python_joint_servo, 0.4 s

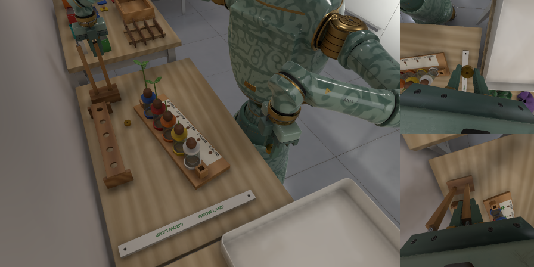R joints 101 59 -84 74 129 -120 -16, 553 -445 230, 0 0 -100, -95 31 0, 15. L joints 103 63 -80 113 141 -126 67, 450 308 261, 0 0 -100, 46 89 0, 27. Torso joints 280. Base. Camera 869 508 821, -43 -49 -76, -75 67 -1
right.servo_j([1.758, 1.021, -1.459, 1.290, 2.258, -2.091, -0.273])
right.gripper.move(0.015)
left.servo_j([1.793, 1.102, -1.398, 1.971, 2.454, -2.197, 1.176])
left.gripper.move(0.027)
torso.move(0.280)
base.move(0.000, 0.000, 0.000)

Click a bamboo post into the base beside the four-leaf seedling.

right.servo_j([1.817, 1.013, -1.466, 1.273, 2.319, -2.168, -0.234])
right.gripper.move(0.000)
left.gripper.move(0.019)
